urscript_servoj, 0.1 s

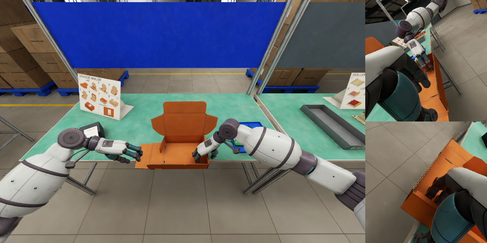R joints 57 50 -60 113 76 -68 -48, 529 -138 27, 7 -13 -99, -12 98 -14, 63, tips 21 19 153, 33 108 153, 6 97 154. L joints 14 49 -1 117 104 -75 -65, 469 250 126, 3 -38 -92, -9 92 -38, 45, tips 21 -25 153, 30 -90 155, 6 -91 154. Torso joints 514. Base. Head 0 45. Camera 172 0 689, 71 0 -71, 0 -100 0
servoj([0.9899, 0.8763, -1.0388, 1.9739, 1.3308, -1.1882, -0.8296]) # right
rq_move(119) # right
set_thumb([0.021, 0.019, 0.153]) # right
set_index([0.033, 0.108, 0.153]) # right
set_middle([0.006, 0.097, 0.154]) # right
servoj([0.2405, 0.8575, -0.0092, 2.0427, 1.8130, -1.3094, -1.1293]) # left
rq_move(158) # left
set_thumb([0.021, -0.025, 0.153]) # left
set_index([0.030, -0.090, 0.155]) # left
set_middle([0.006, -0.091, 0.154]) # left
set_torso([0.514])
set_base([0.000, 0.000, 0.0000])
set_head([-0.0025, 0.7854])

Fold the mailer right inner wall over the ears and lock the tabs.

servoj([0.9895, 0.8750, -1.0408, 1.9731, 1.3255, -1.1884, -0.8280]) # right
rq_move(111) # right
set_thumb([0.021, 0.018, 0.153]) # right
set_index([0.032, 0.110, 0.154]) # right
set_middle([0.006, 0.099, 0.154]) # right
servoj([0.2414, 0.8575, -0.0094, 2.0424, 1.8130, -1.3095, -1.1290]) # left
set_index([0.030, -0.091, 0.155]) # left
set_base([0.000, 0.000, 0.0001])
